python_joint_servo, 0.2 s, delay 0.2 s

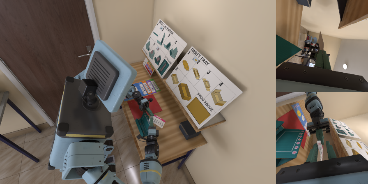R joints 88 48 -88 118 34 9 119, 455 1 192, 25 97 0, 1 0 100, 27. L joints 60 48 -54 117 -53 16 17, 473 49 186, 33 -94 1, 0 1 100, 0. Torso joints 396. Base. Camera 254 -513 1106, 13 65 -75, 98 -20 0
right.servo_j([1.539, 0.833, -1.527, 2.052, 0.600, 0.156, 2.079])
right.gripper.move(0.027)
left.servo_j([1.049, 0.843, -0.937, 2.049, -0.919, 0.279, 0.301])
left.gripper.move(0.000)
torso.move(0.396)
base.move(0.000, 0.000, 0.000)

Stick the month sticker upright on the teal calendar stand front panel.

right.servo_j([1.579, 0.954, -1.594, 2.099, 0.582, 0.240, 2.103])
right.gripper.move(0.032)
left.servo_j([1.048, 0.843, -0.935, 2.049, -0.919, 0.279, 0.300])
